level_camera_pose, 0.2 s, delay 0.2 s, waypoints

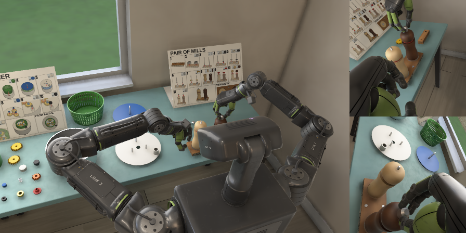R 267 894 1002, 1 100 0, -99 1 14, 8, tips 13 36 124, 24 59 125, 6 58 125, -10 42 57, -22 41 51. L 101 861 789, 35 92 -16, -41 0 -91, 13, tips 18 -27 107, 17 -67 108, 6 -44 74, -10 -40 66, -22 -39 59. Base. Camera 1079, 4 67 74, 100 -6 0
R567724501501600500401501514008t500500500i500500500m500500500r500500500l500500500 L525715447535592484459500409013t500500500i500500500m500500500r500500500l500500500 B500500500

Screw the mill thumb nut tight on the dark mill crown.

R567724500500600500440500580000t504516494i498492497m500492496r499501499 L525715447535592484459499409013t499500499r500499499
